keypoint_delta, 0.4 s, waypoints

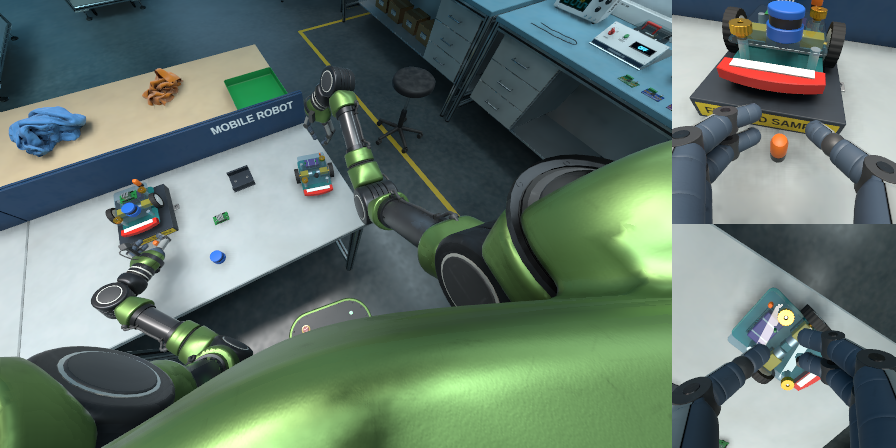R -59 610 642, 0 100 0, 90 0 -44, 23, tips 0 -21 145, 12 20 146, -12 20 146. L -630 716 277, -51 44 74, 83 0 56, 37, tips 0 27 145, 12 -27 146, -12 -27 147. Base. Camera 1633, 0 90 43, 100 0 0

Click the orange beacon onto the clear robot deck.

R500500500496500502504500498t500500500i500499500m500500500 L500531500488499492510499507t500492500i500506500m500507500 B500500500
